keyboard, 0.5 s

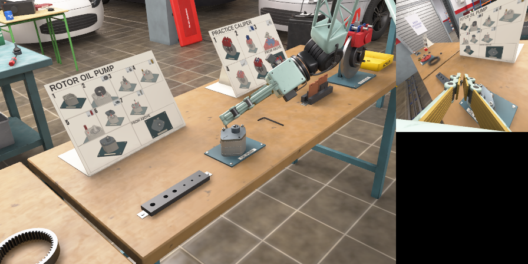R 61 506 1028, -86 48 -20, 6 48 87, 8. Base. Camera 644, -3 47 88, 100 6 0

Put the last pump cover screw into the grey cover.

> d32 f2 s6 i20 e18 j12 x8
